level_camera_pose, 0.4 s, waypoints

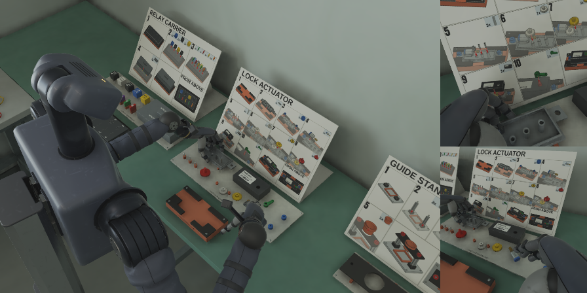R 40 1255 873, -46 81 36, 61 0 79, 96, tips 15 -12 123, 21 106 124, 4 106 125, -13 107 122, -28 104 102. L -29 1362 1227, 33 89 -31, -72 2 -70, 35, tips 15 -12 125, 15 -81 126, 6 -44 72, -10 -40 64, -21 -40 58. Camera 1388, 0 73 68, 100 1 0
R510814468454581536561500579096t500500500i500500500m500500500r500500500l500500500 L493841557533589469428502430035t500500500i500500500m500500500r500500500l500500500

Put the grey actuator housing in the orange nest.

L493838557533589469428502430020t501487499i501513498m500500495r500500496l501500497
